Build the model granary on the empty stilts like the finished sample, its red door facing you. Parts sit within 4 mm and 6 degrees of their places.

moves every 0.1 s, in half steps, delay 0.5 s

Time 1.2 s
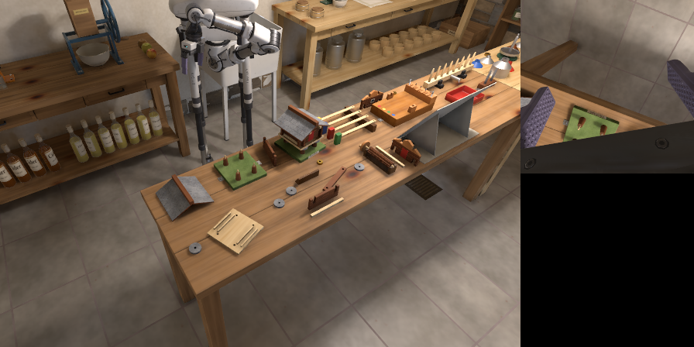C543 R427680605484599495541511590110e512662636

hold
R500496500
R500484500e500484500
R500468500e500468500
R500456500e500456500
R500448500e497452499
R500448500e497452499
R500452500e498454501
R500456500e500458500
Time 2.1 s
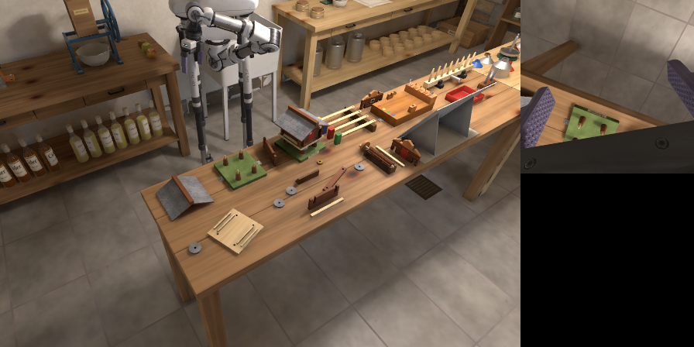C543 R427677604484599495541511590110e512659636

R500460500e500458500
R500460500e500458500
R500460500e500458500
R500458500e500458500
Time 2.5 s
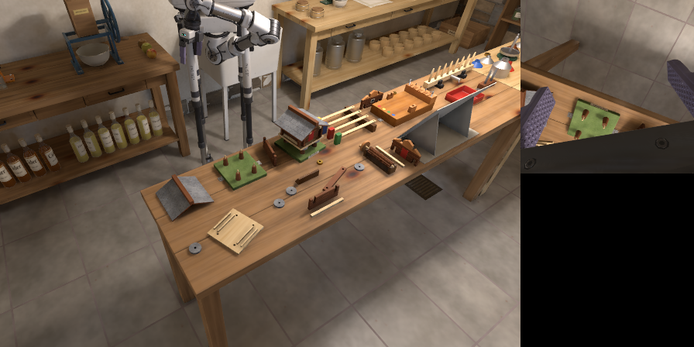C543 R427666604484599495541511590110e511649636

R500464500e502460499
R500478500e504470500
hold
hold
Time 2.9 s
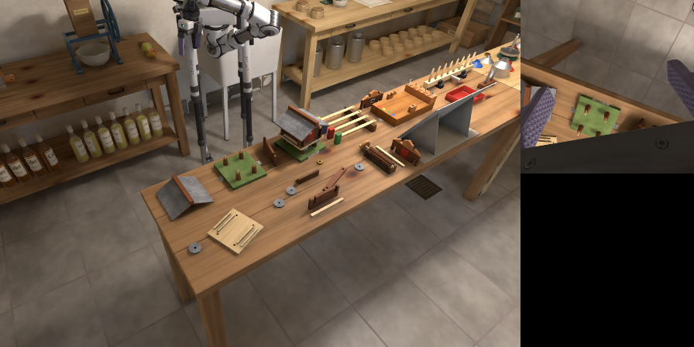C543 R427657604484599495541511590110e511640636

hold
hold
hold
hold
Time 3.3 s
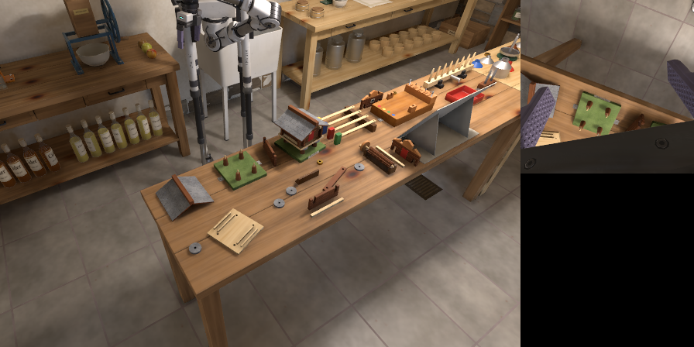C543 R427652605484599495541512590110e512634636

R500500496500496500500
R503504487500488500500e500500500
R509510478497478499500e502504499
R513516467496466500500e504508498
R516520456495456498500e504508498
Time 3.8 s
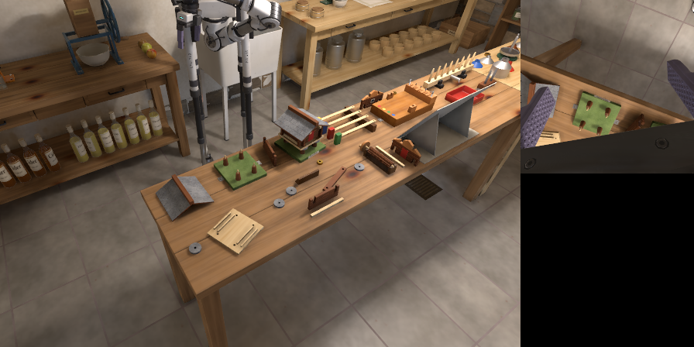C543 R427652604484599495541511590110e512634636

R522524449495448498500e504508498
R526526440493440499500e506508499
R534530434489432501500e507510501
R539532429487426502500e507510501
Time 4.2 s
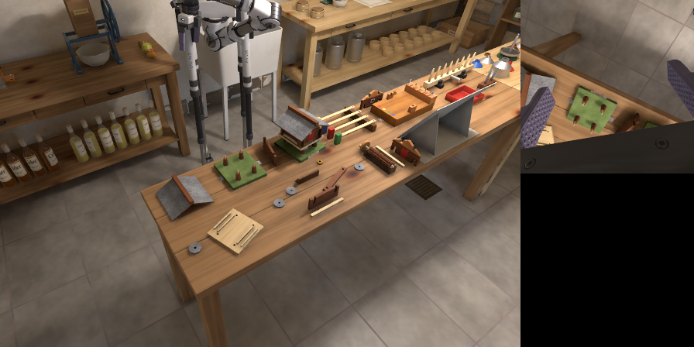C543 R428654600486599491527513595110e512635636

R544534427484422504500e509514500
R549536424480420505500e509516500
R555538426479418508500e510516502
R557536427478416509500e510514502
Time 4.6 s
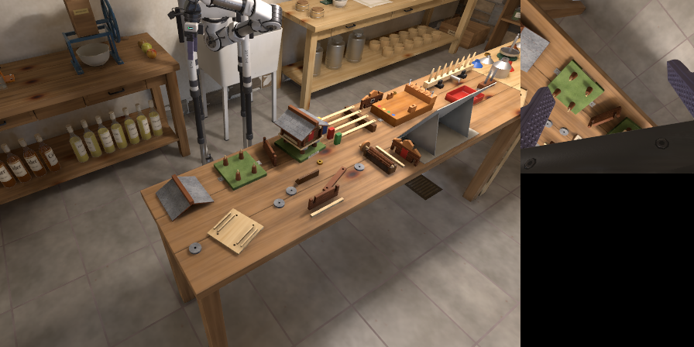C543 R434660588492598481485517597110e513636635

R561536429473418509500e509516500
R563534433471420510500e510516502
R564532439470424511500e510516502
R561530443468430512500e510516502
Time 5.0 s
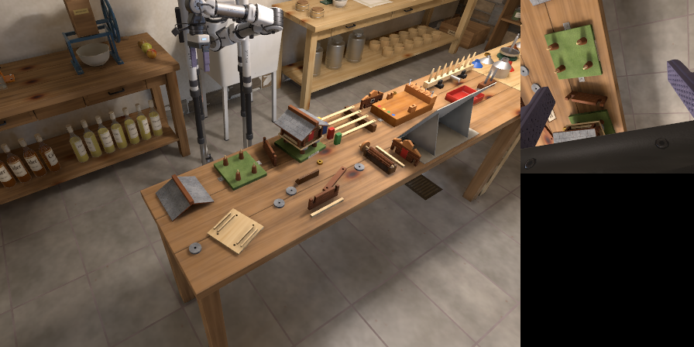C543 R444667572504595468433526570110e515640635

R559528448466436512500
R556524456466440512500
R552522461469448513500
R544518467470456512500
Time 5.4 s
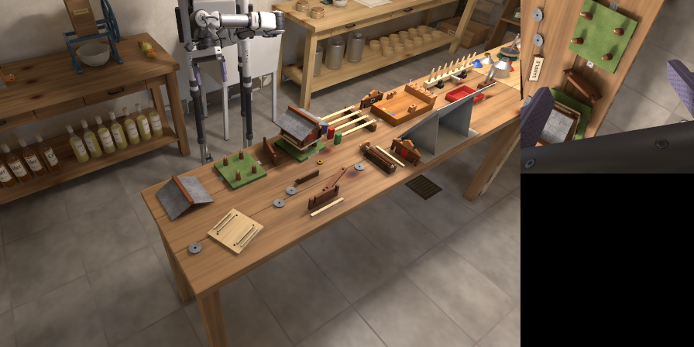C543 R457675558519588457405528516110e517643635

R539516471473462509500
R532512479477468507500
R526510485481476507500e504504503
R519506488485482505500e504504503
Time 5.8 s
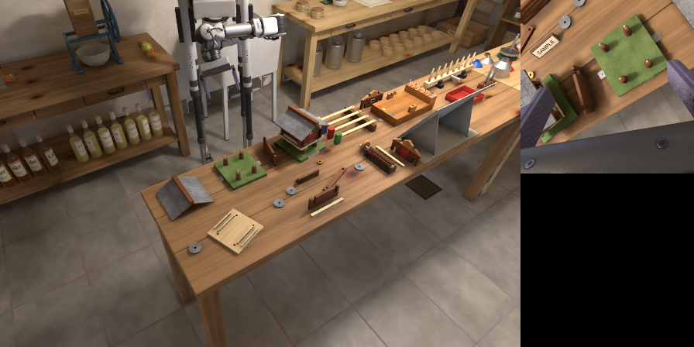C543 R469680548532579448407517468110e518646636

R512504492490490503500e501500502
R504502496496496502500
hold
hold
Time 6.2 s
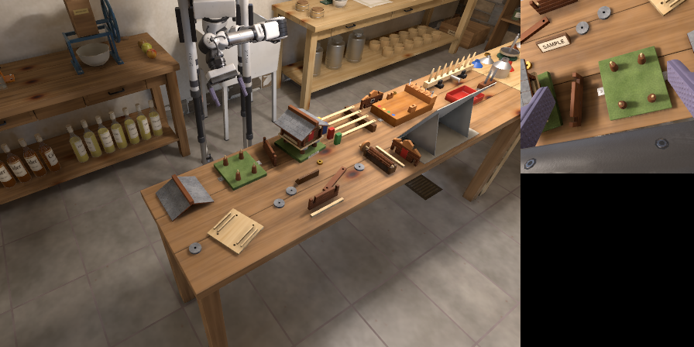C543 R476683543540572444417504445110e519648636

hold
B503502503
B511506510
B521512520
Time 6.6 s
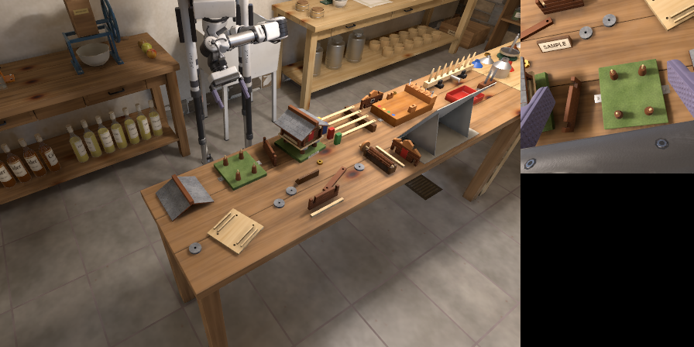C543 R478684542542571443419500441110e520648636

B532518531
B541524540
B549528546
B553532551
B556534554
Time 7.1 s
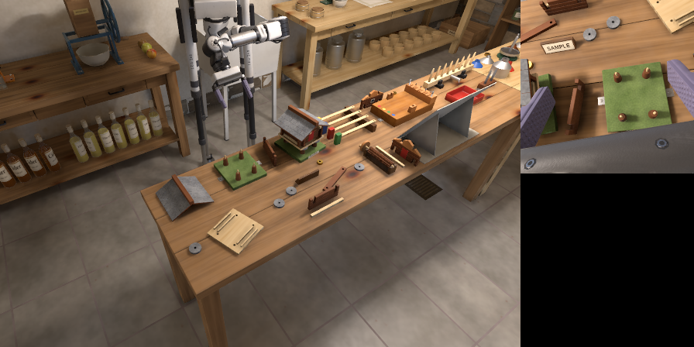C543 R485683540544571444421500439110e525648634

B557535556
R501500502 B556534555
B553532552
B548528546
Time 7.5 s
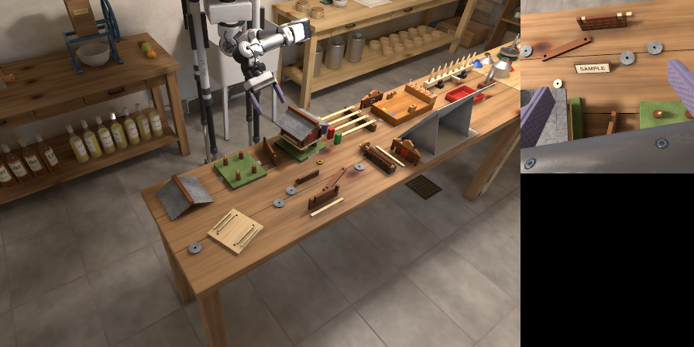C543 R526684530550571450430500429110e553648629

B541524539
B532519531
B522513522
B511506512
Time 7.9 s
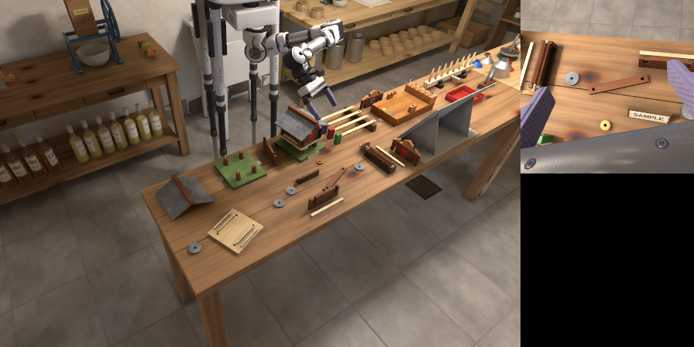C543 R577684526557571459442500419110e587648628

hold
hold
hold
hold
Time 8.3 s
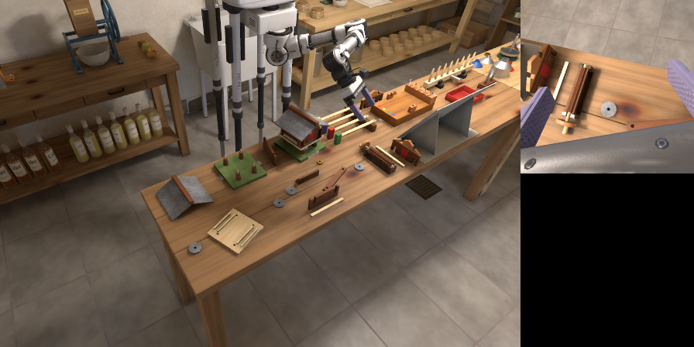C543 R608684527561571465450500413110e608648630

hold
hold
R500502500500500500470
R501522502500494500500
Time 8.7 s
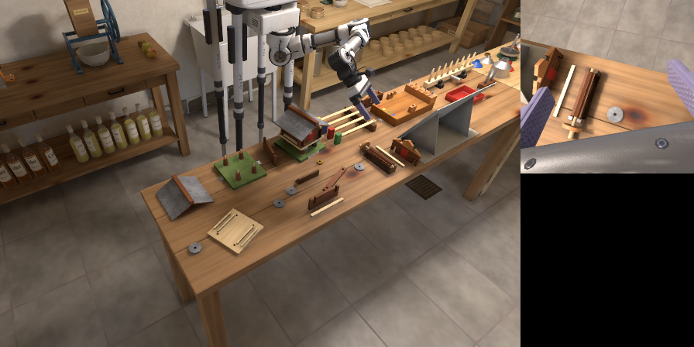C543 R609683528561571465451500413110e609648630

R501546502501488502500
R501570502501480502500
R502584504501472502500
R503588505501466502500
R503584505502462504500
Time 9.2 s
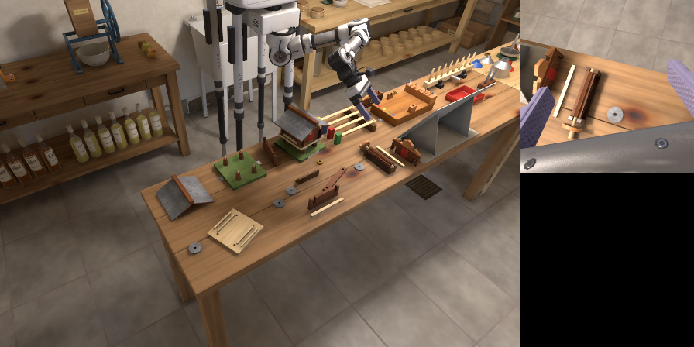C543 R609684528562571465451500413110e609649630

R503580505502462504500e494532447
R501578506499462503500e488514450
R499578507499464503500e485506452
R498576505499464503500e482504451
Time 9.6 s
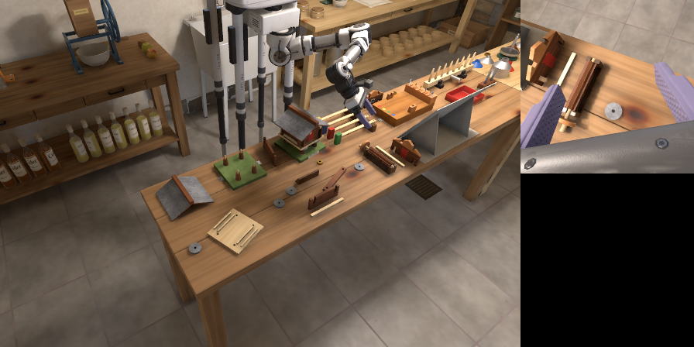C543 R610699529565572477466500406080e610655622

R500580504500464504500e485524452
R500582504500464504500e486530453
R500580504499470503500e486526458
R499568503499478503500e488526468
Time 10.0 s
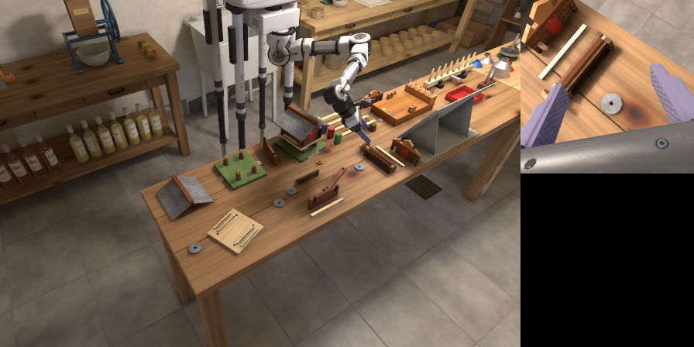C543 R610719530568573498497500400080e608659612

R499552503501486502500e493524481
R499536503500490500500e496522488
R498518501
R500506500
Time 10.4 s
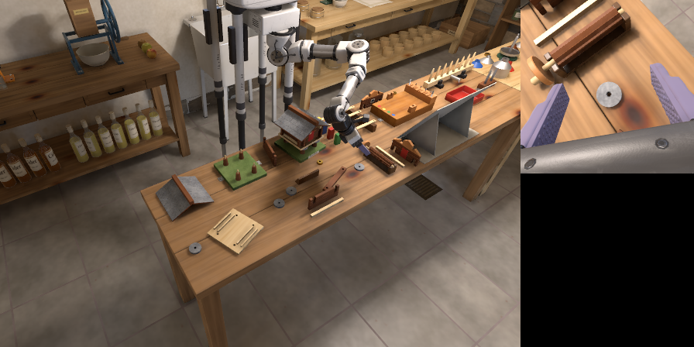C543 R610734531565575513520500402080e604664602

hold
hold
R506514508500500500480
R512528514
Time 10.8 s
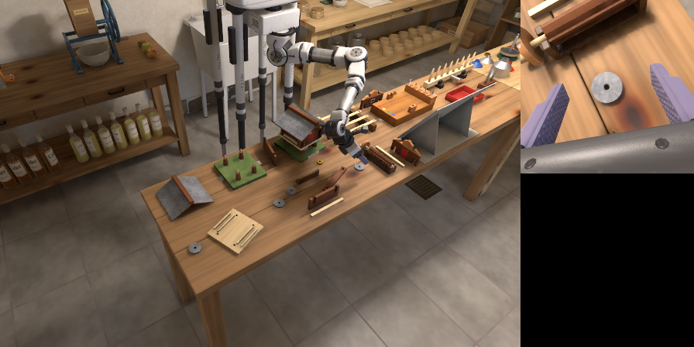C543 R610744531563575520530500405080e603668599

R515542517
R514548515
R510550511
R505546506
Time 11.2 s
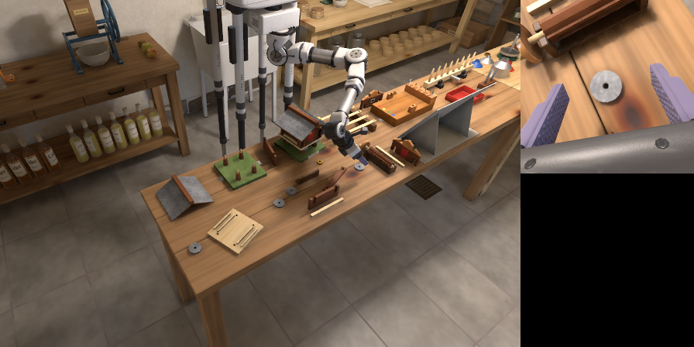C543 R610745532563575520530500405080e603669599

R503538501
R500526500
R500514500
R500504500
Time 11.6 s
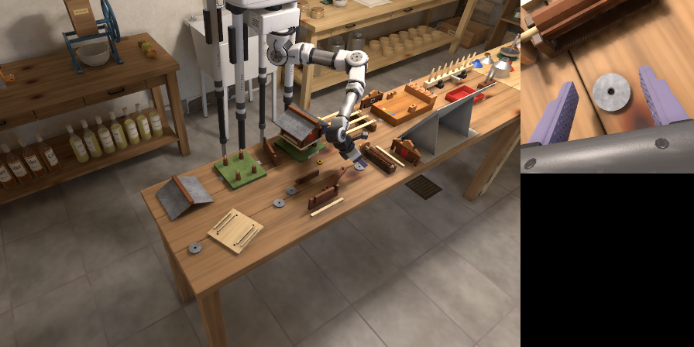C543 R613754535563575520530500405060e605674601

hold
R500498500501500502471
hold
R500500500
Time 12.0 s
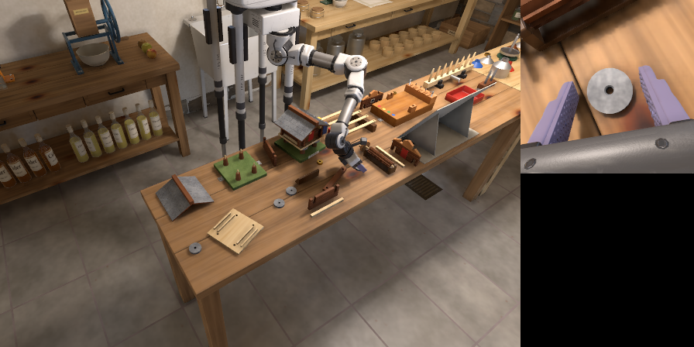C543 R613761535563575520530500405060e604677600

hold
hold
hold
hold
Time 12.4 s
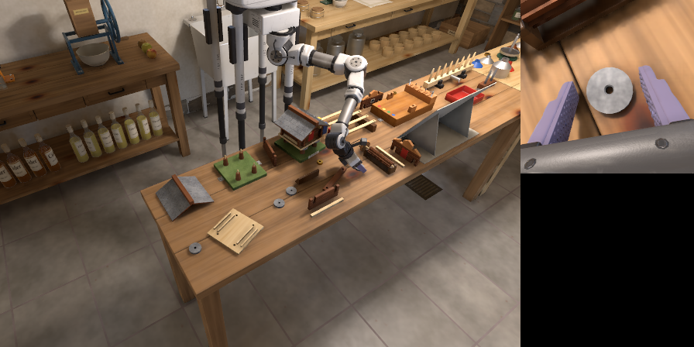C543 R613760535562576520530501405049e604677600

hold
R498480501500502500500
R495458503500506500500
R488438508500516500500
R478428513500526500500
R472428516500534500500
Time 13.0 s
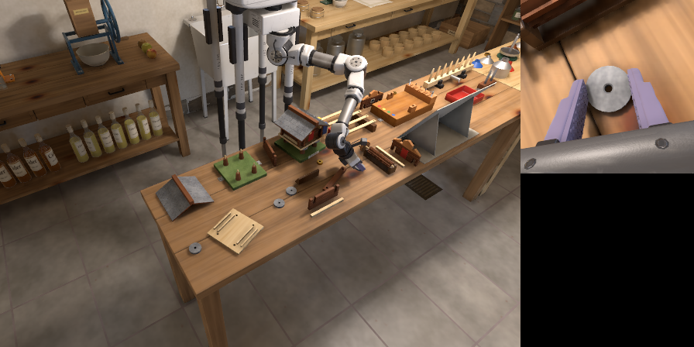C543 R613760535562575520530500405039e604677600

R471434514500536500500
R471442514500536500500
R471446514500534500500
R473448513500534500500
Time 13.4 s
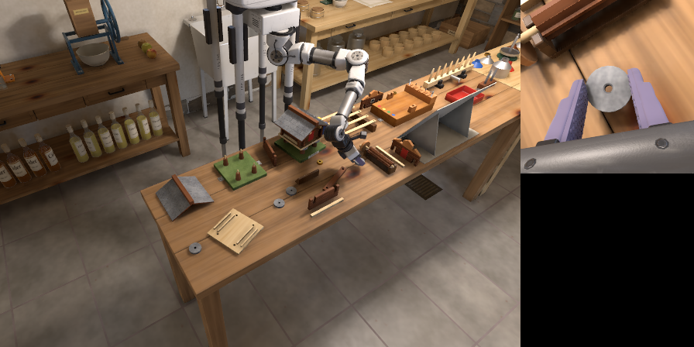C543 R611749537564576512519500402039e606668605

R472448512500536500500
R470450512500536500500e504468554
R470450512501536502500e510492560
R470450512501536502500e509494563
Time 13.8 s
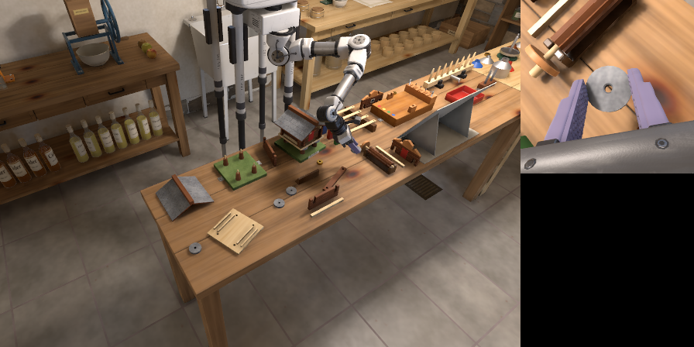C543 R604735540565575493489500401039e608657614

R469448513500536500500e509500563
R468442516499536498500e508506565
R466440517500534500500e503498565
R468444516500530500500e495482556
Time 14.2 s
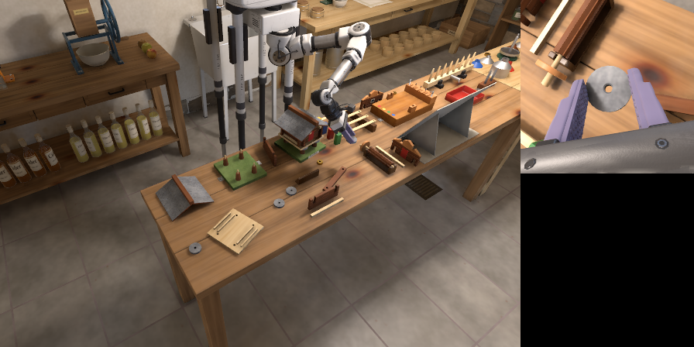C543 R598725542562576478467500406039e609651626

R470450515500524500500
R475460512500518500500
R483470511500510500500
R494484505500504500500
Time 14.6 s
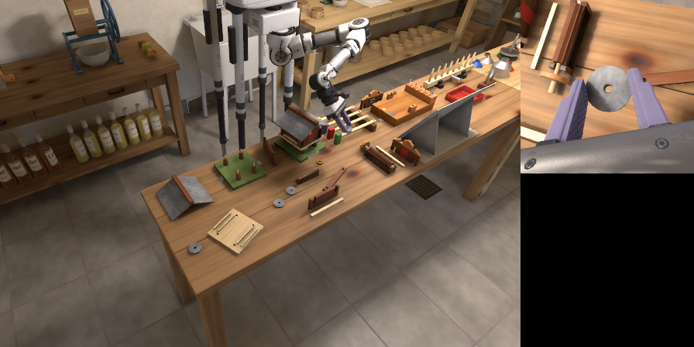C543 R592713546554575463443500418039e611650640

R498496501
hold
hold
hold
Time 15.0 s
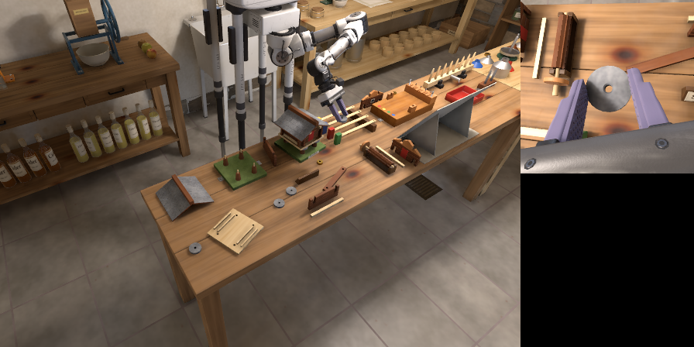C543 R586704549549575456433500426039e609647647

B499498500
B498495500
B497491500
B496487500
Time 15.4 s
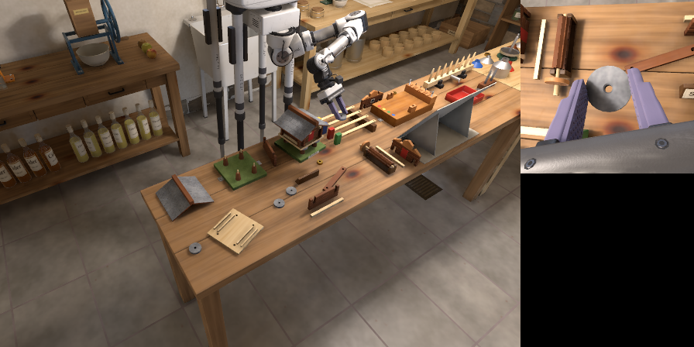C543 R586703549548575456432500426039e609646648

B495483500
B493479500
B492475500
B491472500
B491470500
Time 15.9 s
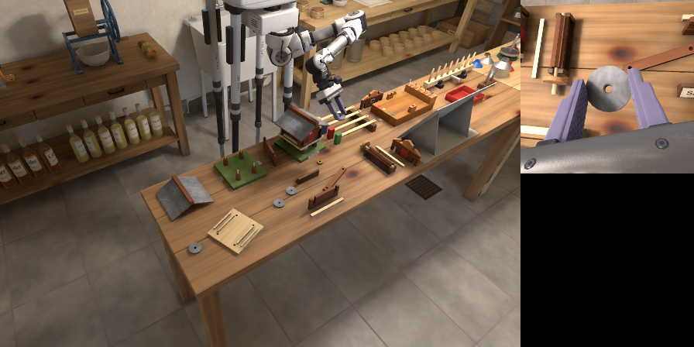C543 R583704548548575456432500426039e606646647

B490467501
B489464501
B488462500
B488460500
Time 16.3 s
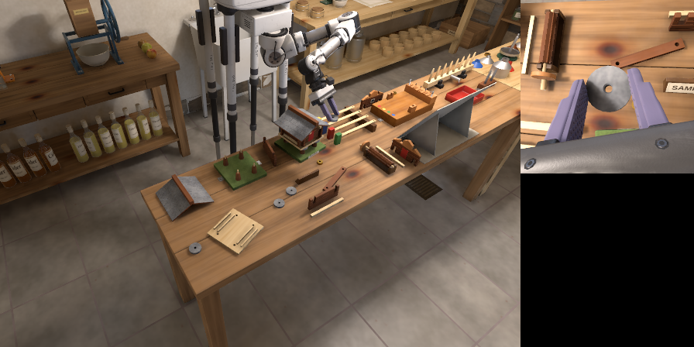C543 R572703545548575456432500426039e596646644

B487458500
R500500500 B486457500
B486456500
B486455501
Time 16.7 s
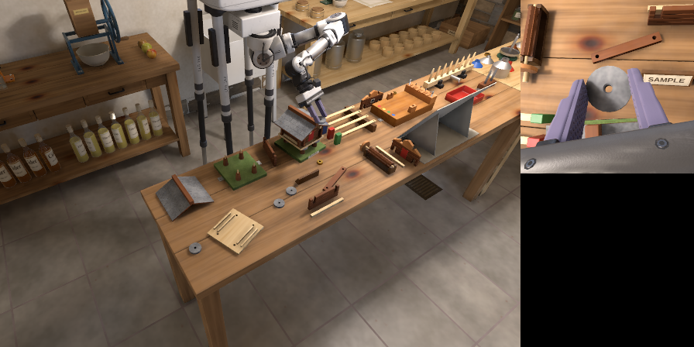C543 R558704541548575456432500426039e581646640

B486454501
B486454500
B486454500
B486454500
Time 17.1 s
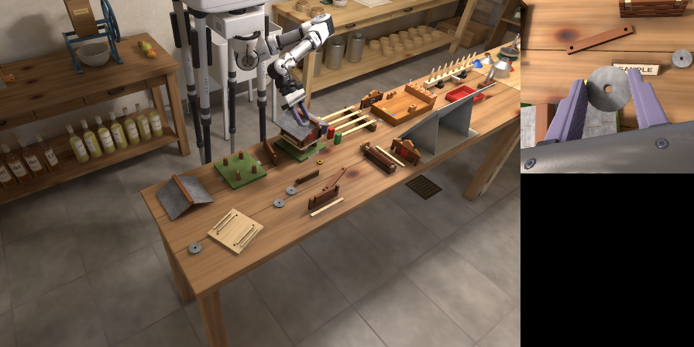C543 R542704537548575456432500426039e562646635

B486455501
B486457500
B487458500
B487460500
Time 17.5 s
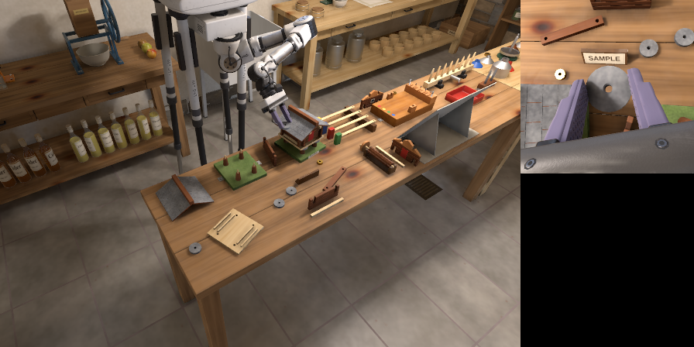C543 R522703532549575456433500426039e543646630

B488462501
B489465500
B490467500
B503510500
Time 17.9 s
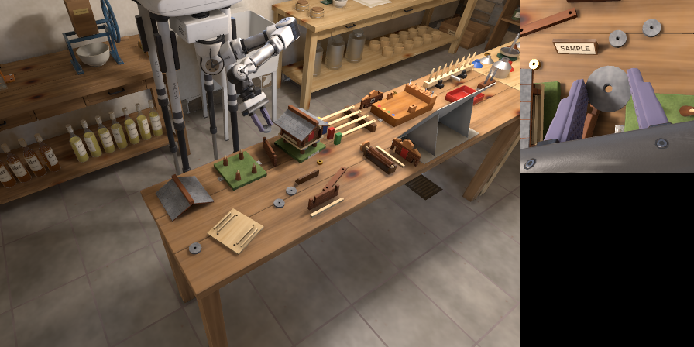C543 R503703527549575456433500426039e524646625

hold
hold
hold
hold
